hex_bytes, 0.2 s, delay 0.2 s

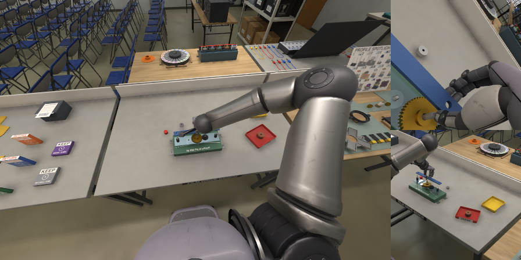R 5 532 372, 0 100 1, -14 -1 99, 19, tips 13 21 105, 20 53 105, 6 53 105, -8 36 47. Base. Head -8 55. Camera 1450, 0 82 57, 100 0 0

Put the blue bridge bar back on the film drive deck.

8048027FE800800800F13800800800800800800800800800800800800800800800800800
